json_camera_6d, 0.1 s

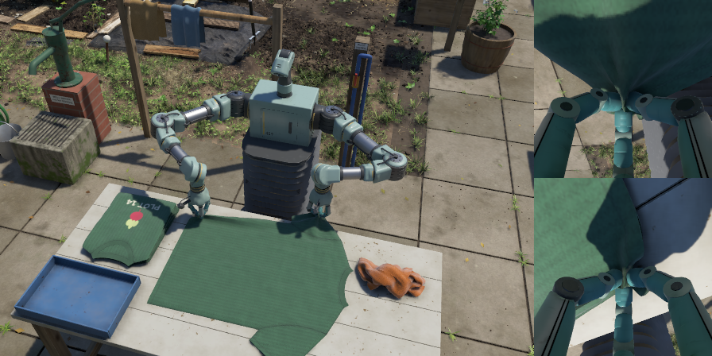R -275 151 2043, 0 73 68, -26 -66 71, 3, tips 0 -8 146, 9 6 146, -7 5 146. L 220 147 2052, 2 68 73, -98 16 -13, 2, tips 0 11 142, 8 -4 141, -7 -4 141. Base. Camera 1523, 1 -73 -68
{"right": {"position": [-0.275, 0.151, 2.043], "rotation": [-0.967, 0.171, -0.190, -0.255, -0.658, 0.709], "gripper": 0.003, "thumb": [0.000, -0.008, 0.146], "index": [0.009, 0.006, 0.146], "middle": [-0.007, 0.005, 0.146]}, "left": {"position": [0.220, 0.147, 2.052], "rotation": [0.204, 0.711, -0.673, -0.979, 0.159, -0.129], "gripper": 0.002, "thumb": [0.000, 0.011, 0.142], "index": [0.008, -0.004, 0.141], "middle": [-0.007, -0.004, 0.141]}, "base": [0.000, 0.000, 0.000]}

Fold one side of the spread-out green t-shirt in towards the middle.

{"right": {"position": [-0.271, 0.134, 2.061], "rotation": [-0.967, 0.171, -0.189, -0.255, -0.659, 0.707], "gripper": 0.042, "thumb": [0.000, 0.023, 0.123], "index": [-0.027, -0.016, 0.110], "middle": [0.028, -0.016, 0.109]}, "left": {"position": [0.223, 0.131, 2.069], "rotation": [0.205, 0.748, -0.631, -0.978, 0.173, -0.113], "gripper": 0.023, "thumb": [0.000, -0.012, 0.127], "index": [-0.020, 0.011, 0.117], "middle": [0.020, 0.012, 0.118]}, "base": [0.000, 0.000, 0.000]}
